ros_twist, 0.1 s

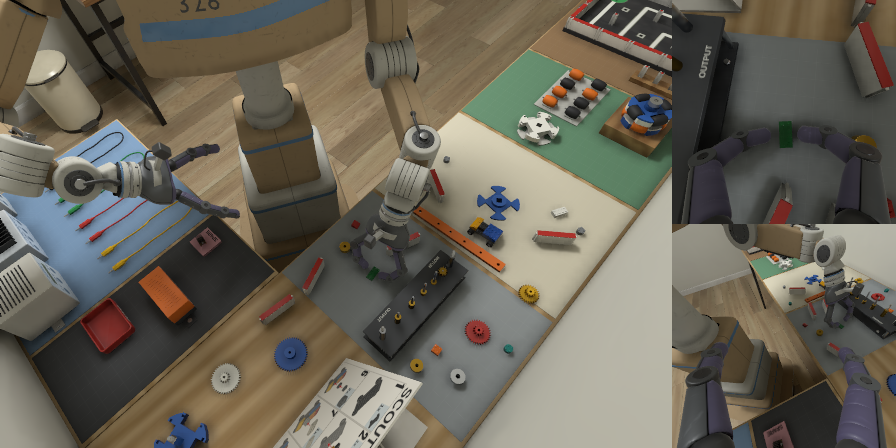R 304 -117 239, -15 82 -55, 98 8 -16, 126, tips 0 -74 146, 0 74 147. L 469 123 14, 31 -39 -87, -78 -63 0, 27, tips 0 22 130, 0 -21 130. Base. Camera 842 12 865, -52 7 -85, 26 96 -8

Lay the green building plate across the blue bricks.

right_twist: {linear: {x: 0.000, y: 0.000, z: 0.000}, angular: {x: 0.00, y: 0.00, z: 0.00}}
right_gripper: {position: 0.126}
right_thumb: {thumb_x: 0.000, thumb_y: 0.000, thumb_z: 0.000}
right_index: {index_x: 0.000, index_y: 0.000, index_z: 0.000}
left_twist: {linear: {x: -0.008, y: 0.002, z: -0.044}, angular: {x: 0.00, y: 0.00, z: 0.00}}
left_gripper: {position: 0.027}
left_thumb: {thumb_x: 0.000, thumb_y: 0.000, thumb_z: 0.000}
left_index: {index_x: 0.000, index_y: 0.000, index_z: 0.000}
cmd_vel: {linear: {x: 0.000, y: 0.000}, angular: {z: 0.00}}
